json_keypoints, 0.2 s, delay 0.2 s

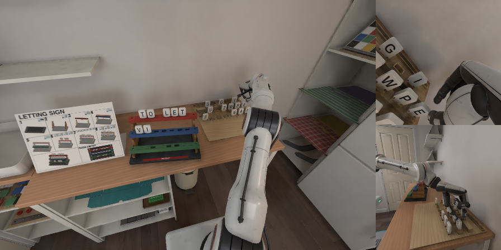R 831 -496 108, 16 -40 -90, 98 0 18, 6, tips 21 47 177, 22 86 179, 9 62 105, -14 57 94, -31 55 85. Base. Camera 24 135 678, 73 -18 -66, -23 -97 0
{"arm": {"points": [811.8, -447.9, 215.8, 818.5, -496.4, 105.5, 844.2, -496.3, 110.1], "thumb": [21.3, 46.7, 176.7], "index": [22.4, 86.5, 178.5], "middle": [8.8, 61.7, 105.1], "ring": [-14.0, 57.1, 93.8], "little": [-30.5, 55.1, 84.7]}, "base": [0.0, 0.0, 0.000]}

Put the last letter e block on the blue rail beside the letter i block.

{"arm": {"points": [811.6, -445.4, 215.8, 818.3, -493.8, 105.4, 844.2, -493.8, 110.0], "thumb": [21.9, 46.5, 177.3], "index": [21.6, 86.5, 177.7], "middle": [9.2, 61.8, 105.2], "ring": [-14.1, 57.7, 93.2], "little": [-30.3, 55.1, 84.0]}, "base": [0.1, -0.1, 0.000]}
